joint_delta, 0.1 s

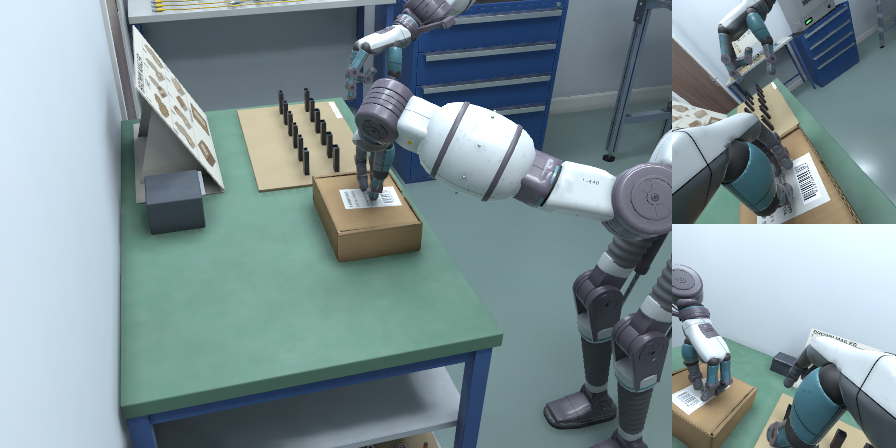R joints 67 70 -71 120 32 -34 71, 671 -236 1072, 31 36 -88, 93 9 36, 38, tips 21 18 153, 22 98 155, 9 55 92. L joints 59 16 -42 78 73 -84 -53, 724 -31 964, 1 -3 -100, 3 100 -2, 18, tips 19 -41 152, 33 -79 155, 9 -80 154. Torso joints 553. Base. Camera 1107 1102 1656, -22 -81 -55, -96 26 0

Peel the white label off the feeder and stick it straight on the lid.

R501500501500501499499501t500500500i499501500m500500499 L480513504540502499519504t506503501i500498500m500500500 B500500500
